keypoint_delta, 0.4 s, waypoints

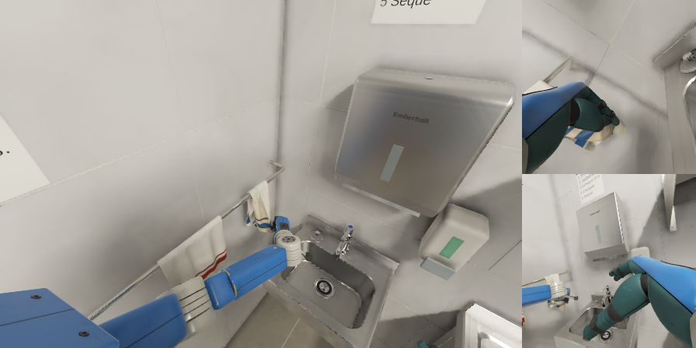R 265 510 93, -54 44 72, 59 -41 69, 96, tips 15 -12 123, 21 106 124, 4 106 125. L 63 693 569, -24 88 42, -10 41 -91, 0, tips 11 -55 120, 20 -42 122, 4 -64 124. Base. Head 14 36. Camera 1718, 0 58 81, 100 0 0

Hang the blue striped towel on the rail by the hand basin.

R500500500t500500500i500500500m500500500 L496511503t508479487i498515491m501506498 B500500500
